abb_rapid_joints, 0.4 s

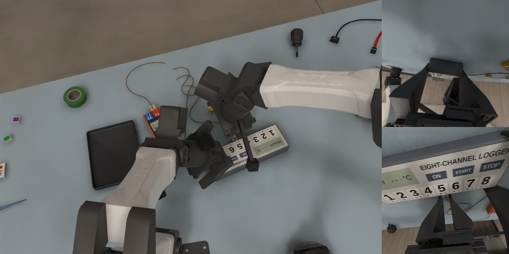R joints 57 41 70 53 103 39, 334 95 874, 33 11 -94, -28 96 1, 15. L joints 17 -21 151 22 53 -49, 263 161 873, 18 -68 -71, 97 26 0, 70. Camera -81 196 1670, 50 0 -87, -14 -99 -8
T_ROB_R: MoveAbsJ [56.5,41.5,69.7,52.6,102.7,38.7], vmax, fine, tool0;
T_ROB_R: g_MoveTo 14.9;
T_ROB_L: MoveAbsJ [16.5,-20.8,150.8,22.3,53.1,-48.9], vmax, fine, tool0;
T_ROB_L: g_MoveTo 69.9;

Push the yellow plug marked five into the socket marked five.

T_ROB_R: MoveAbsJ [57.1,41.4,69.8,52.5,103.3,38.7], vmax, fine, tool0;
T_ROB_R: g_MoveTo 4.9;
T_ROB_L: MoveAbsJ [16.4,-21.5,151.2,22.8,53.1,-49.0], vmax, fine, tool0;
T_ROB_L: g_MoveTo 59.8;
